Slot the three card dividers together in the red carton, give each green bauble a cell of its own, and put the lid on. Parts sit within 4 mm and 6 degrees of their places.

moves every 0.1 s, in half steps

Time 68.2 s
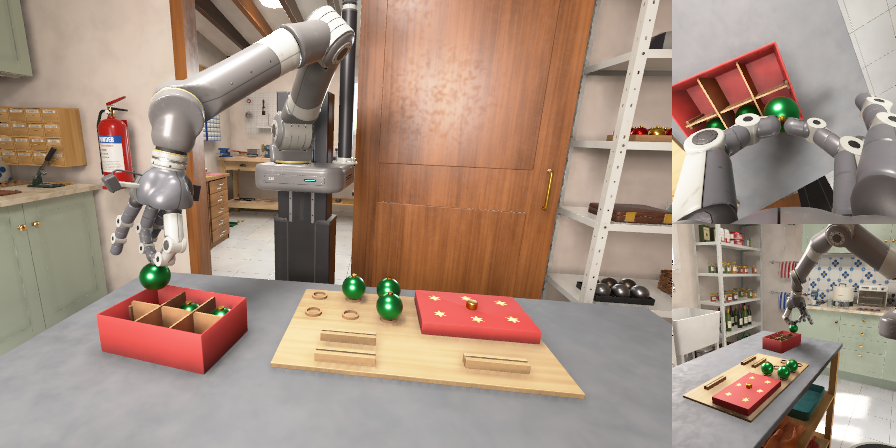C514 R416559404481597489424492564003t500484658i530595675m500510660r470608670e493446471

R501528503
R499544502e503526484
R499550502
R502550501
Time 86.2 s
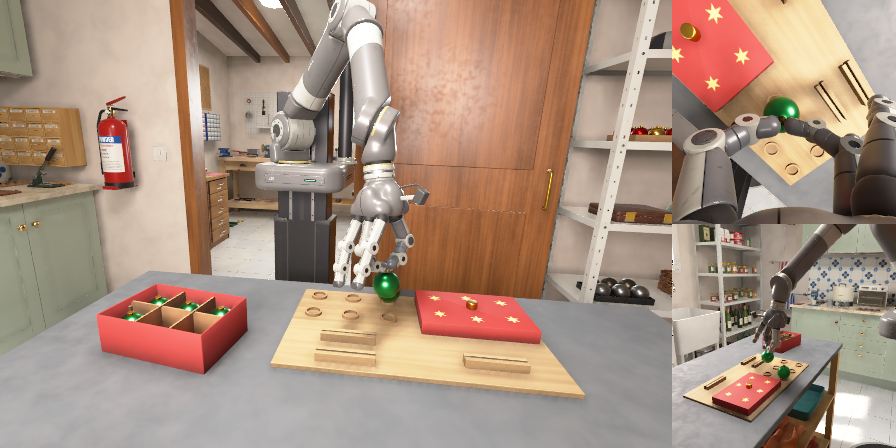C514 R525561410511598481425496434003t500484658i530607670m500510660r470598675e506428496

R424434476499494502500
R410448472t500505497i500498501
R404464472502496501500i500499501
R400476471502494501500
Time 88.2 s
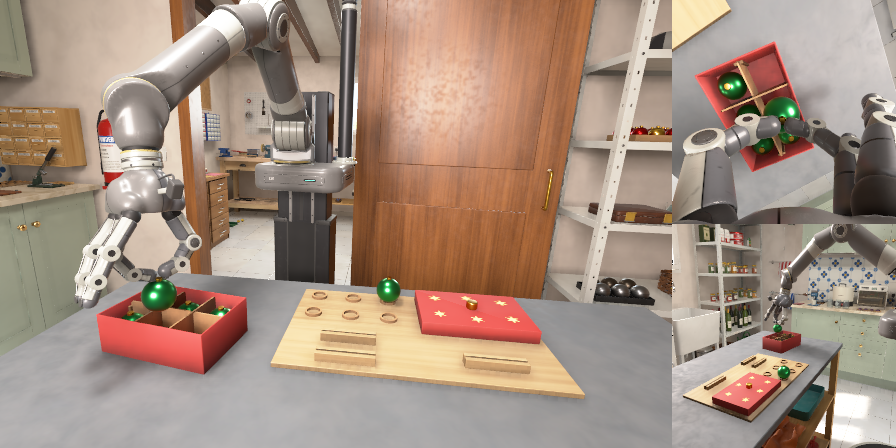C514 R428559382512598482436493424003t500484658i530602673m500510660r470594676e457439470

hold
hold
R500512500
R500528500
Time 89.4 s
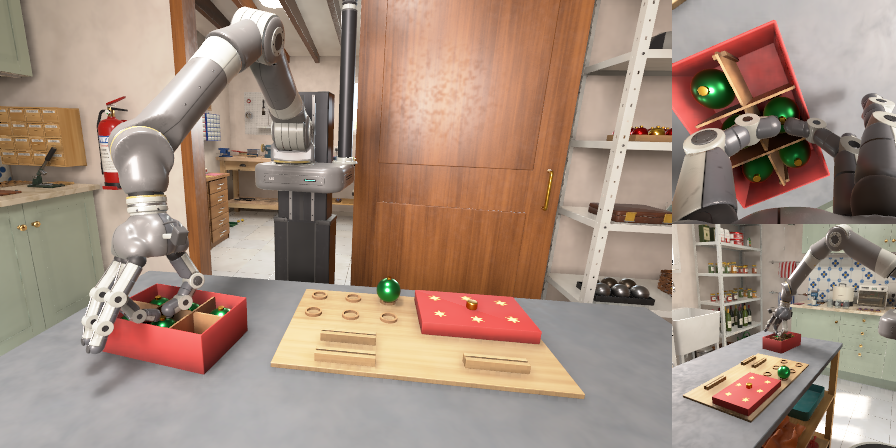C514 R428577382511598481436493424003t500484658i530602673m500510660r470594676e454448465

R500500500
hold
Rt500504498i500499500m500495497
Rt500501499m500498499
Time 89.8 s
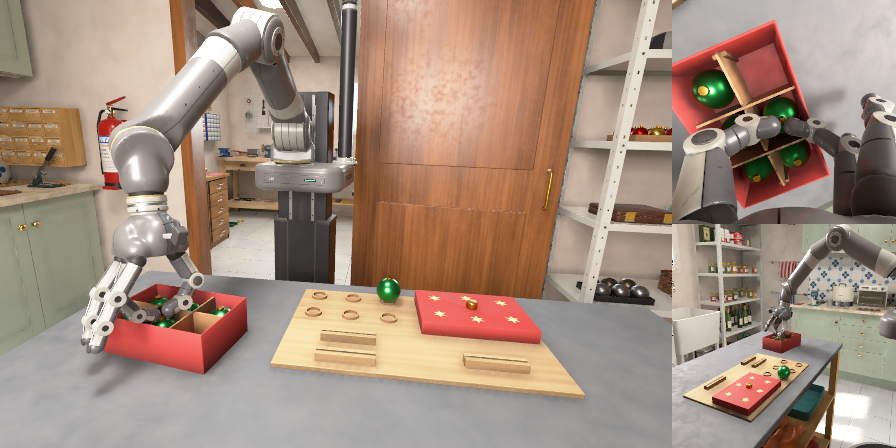C514 R428577382511598481436492424003t500484658i530601674m500510660r470594676e454448465

R500498500t500499500i500501500m500501500
R500496500t500498500m500502500
R500492500t500496500m500504500
R500488500t500492500i500507495m500510500r500511495
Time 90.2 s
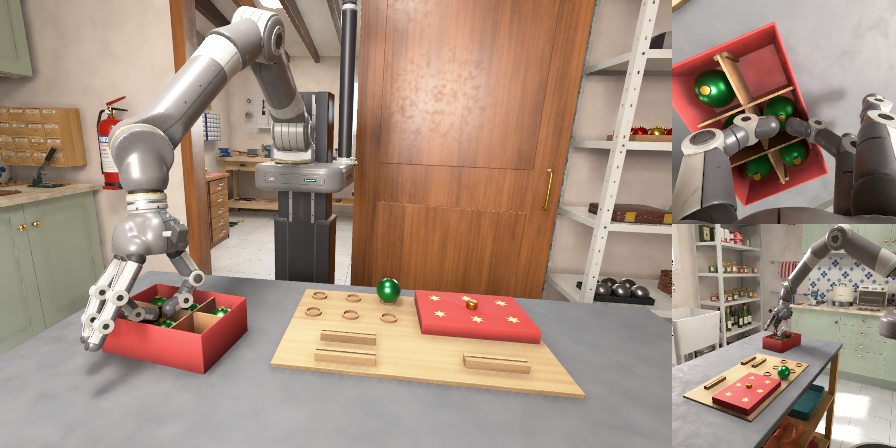C514 R428575382511598481436492424008t500481658i530603673m500513660r470594676e454447465

R501482503t500494500i500511492r500520489
R510474507499500497500
R524466512494498492500t500499500i500512491r500516490
R543468522488498484500i500512491r500511492e487454536
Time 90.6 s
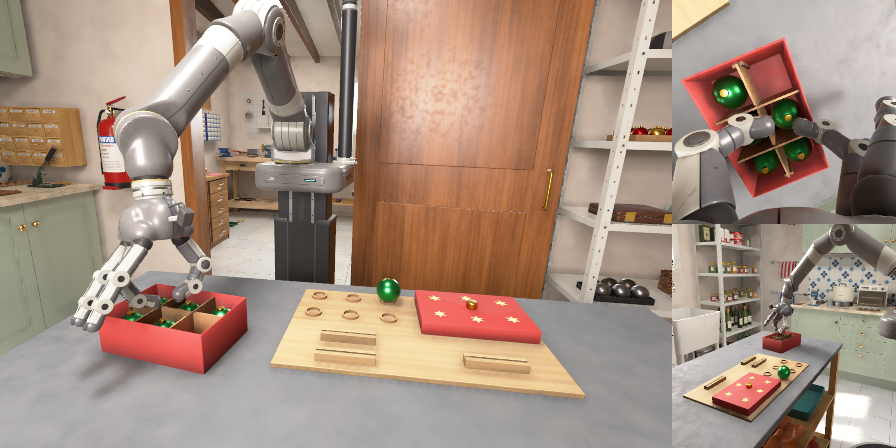C514 R432569384515596478436492423020t500477658i530616664m500520660r470617663e454442469

R557474531482498478500i500510492r500509493e467450544
R566482536477496472500r500506495e447454548
R566488537476496469500
R568492538477496467500i500501499
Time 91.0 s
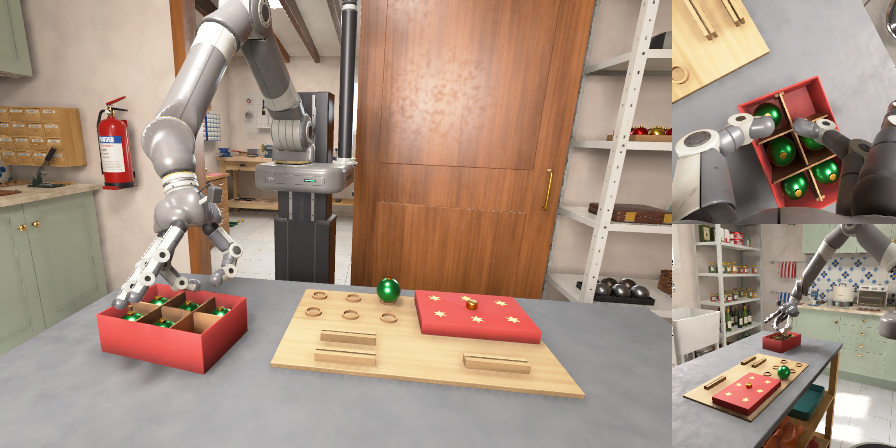C514 R445566391532588465436492423021t500477658i530624658m500521660r470624657e445433479

R568494536477496467500
R573496535477496467500
R576500539477496467500
R582500540478496470500e431524514
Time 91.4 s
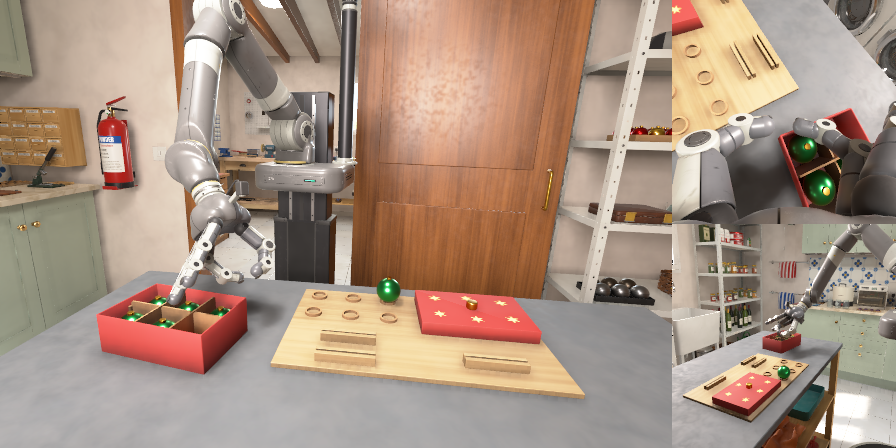C514 R464565400553569451437493423021t500477658i530624657m500521660r470625657e428433486

R587500542479496473500e448528505
R593500544487496481500
R595500545499498496500
R597498545512500510500
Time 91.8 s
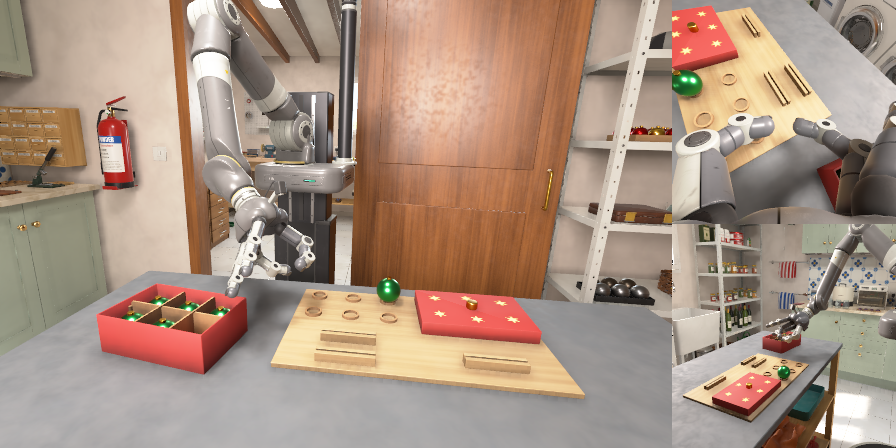C514 R484564409559562448438494422021t500477658i530624657m500521660r470625657e424434486

R596498543520500523500
R590498539523500528500
R583498535525500529500
R574500532523500528500e550478507
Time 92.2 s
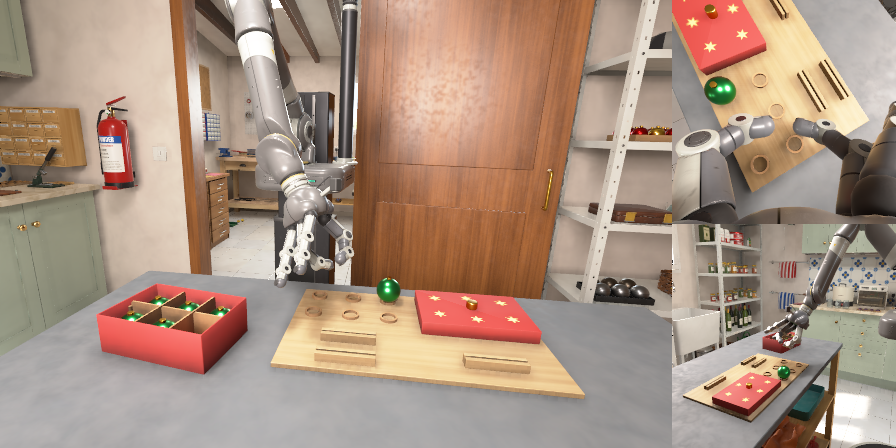C514 R503564418545580460439495421021t500477658i530624657m500521660r470625657e445424487

R565500527521500527500e513500498
R565502527521500527500e493516481
R569502526521500527500
R571504527521500527500
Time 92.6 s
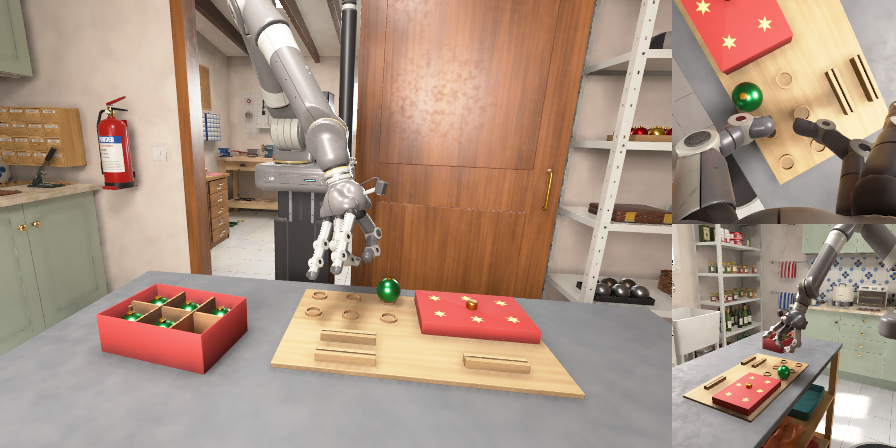C514 R518565424527592473439495421021t500477658i530624657m500521660r470625657e447426484

R576510532523500528500
R568514530518500522500
R550520522509500511500
R527518513503500505500
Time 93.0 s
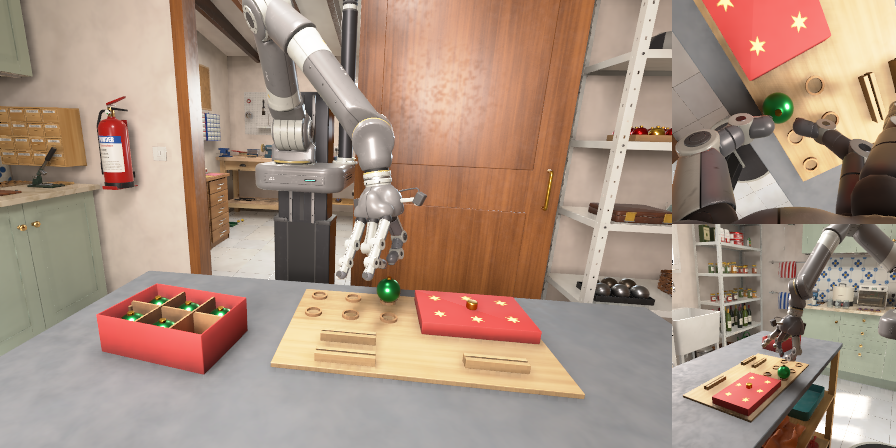C514 R530569430514598484440496420021t500477658i530624657m500521660r470625657e458431477

hold
hold
hold
hold
